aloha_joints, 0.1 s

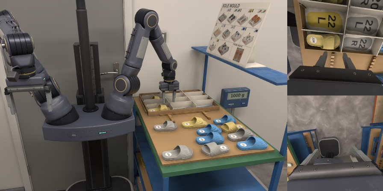R joints -11 12 9 94 -21 82 25, 411 -170 306, 0 0 -100, 0 -100 0, 110. L joints 49 -2 -65 128 12 35 58, -46 465 102, 0 2 -100, -3 100 2, 51. Torso joints 527. Base. Camera 1205 80 642, -92 17 -36, 18 98 0
[0.858, -0.043, -1.142, 2.227, 0.206, 0.606, 1.012, 0.46, -0.200, 0.216, 0.161, 1.637, -0.365, 1.431, 0.438, 1.00, 0.527, 0.000, 0.000, 0.000]

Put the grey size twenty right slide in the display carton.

[0.850, -0.106, -0.893, 2.264, -0.026, 0.587, 1.418, 0.46, -0.200, 0.215, 0.162, 1.636, -0.364, 1.432, 0.437, 1.00, 0.527, 0.000, 0.000, 0.000]
